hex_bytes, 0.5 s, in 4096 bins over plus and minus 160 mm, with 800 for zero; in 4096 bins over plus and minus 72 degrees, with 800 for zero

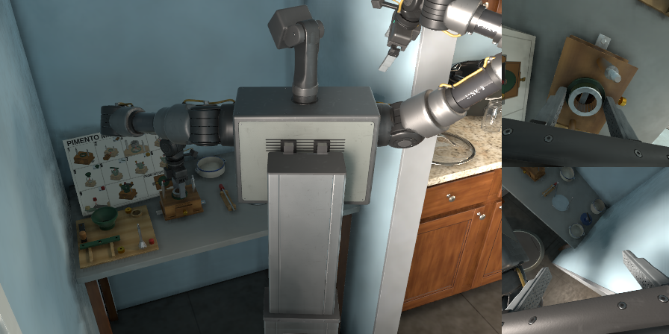R 355 487 1300, -17 83 53, 27 -48 84, 110. L -309 1116 1546, 0 100 0, 48 0 -88, 58. Base. Camera 1201, -2 55 84, 100 3 0

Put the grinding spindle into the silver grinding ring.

8008008008008008000006589284257FF8007CE797800800800
